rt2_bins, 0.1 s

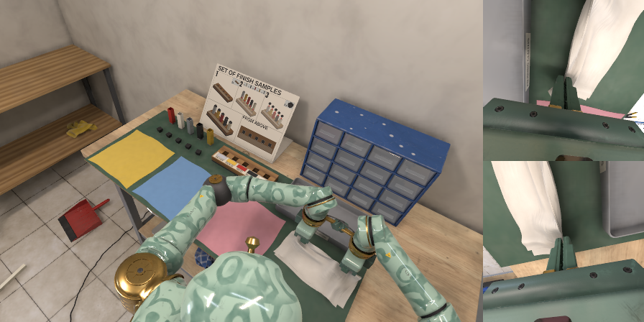R 509 -109 65, -1 0 -100, 100 -1 -1, 2. L 516 36 64, 1 -1 -100, -100 0 -1, 2. Base. Camera 9 -47 884, 57 39 -72, 61 -79 5

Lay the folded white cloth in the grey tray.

0 129 128 136 128 126 128 251 128 128 136 128 128 128 254 128 128 128
